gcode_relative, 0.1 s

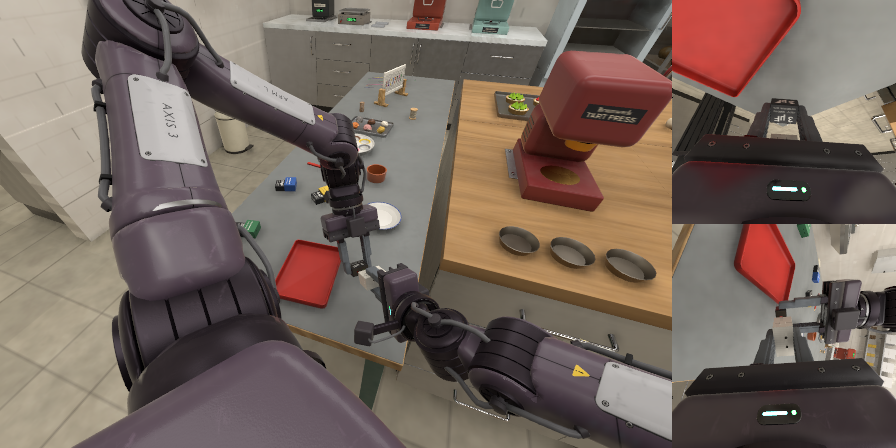R 342 310 103, 18 86 -48, 10 47 88, 24. L 354 378 70, -10 -47 -87, 98 -21 1, 37. Camera 100 73 557, 40 61 -68, 84 -55 0

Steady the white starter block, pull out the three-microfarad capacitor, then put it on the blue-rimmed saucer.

T1 G91 G1 X-0.7 Y-0.8 Z0.1 A0.0 B0.0 C0.0 S0.1
T2 G91 G1 X0.6 Y2.9 Z-1.4 A0.0 B0.0 C0.0 S21.2
